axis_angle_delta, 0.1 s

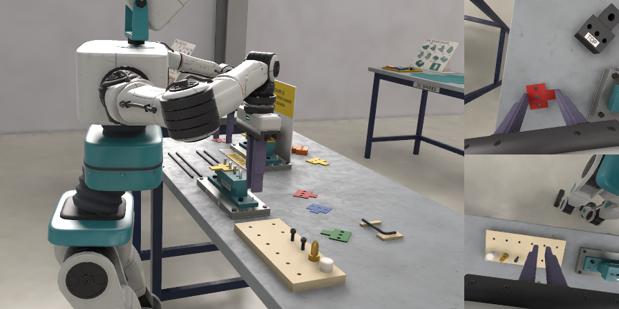R 330 -281 152, 0 0 -100, -22 97 0, 17. L 395 659 12, 0 0 -100, 56 -83 0, 63. Base. Camera 88 -1388 546, 16 95 -28, 99 -15 5

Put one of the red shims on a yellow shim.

right position: 0.0 0.0 0.0; rotation: -0.83 0.50 -0.24 0.1
left position: -0.1 -0.5 1.2; rotation: 0.00 0.00 -1.00 1.0; gripper: 5.3
base: 0.0 0.0 0.0
